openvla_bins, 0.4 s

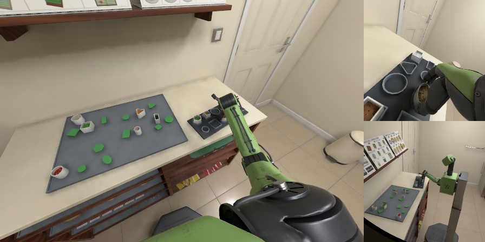R 270 -31 759, -9 56 82, 83 -41 37, 51, tips 15 12 124, 24 78 125, 6 78 126, -10 43 56. Base. Head -18 48. Camera 592, 0 -67 -74

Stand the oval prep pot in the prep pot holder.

134 112 109 122 132 125 168 128 120 128 128 135 128 128 135 128 128 128 129 128 128 128 128 128
